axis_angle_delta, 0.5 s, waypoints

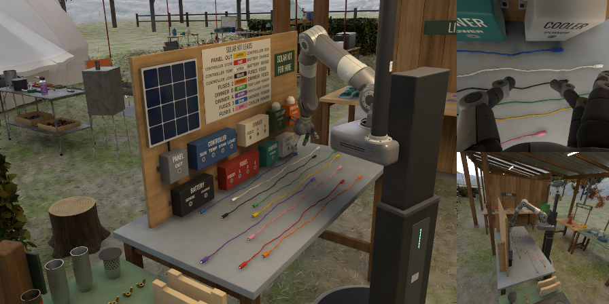R 659 -170 99, 31 -11 -94, 20 -96 18, 70, tips 0 -48 175, 30 123 159, 0 46 177, -30 123 159. Base. Camera -923 1364 851, 78 -53 -33, -57 -82 -4

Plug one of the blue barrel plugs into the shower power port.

position: 1.5 -1.1 -0.9; rotation: -0.91 -0.41 -0.05 11.7; gripper: 7.0; thumb: 0.0 0.0 -0.1; index: 0.0 0.2 -0.2; middle: 0.0 0.0 0.0; ring: 0.0 0.2 -0.2
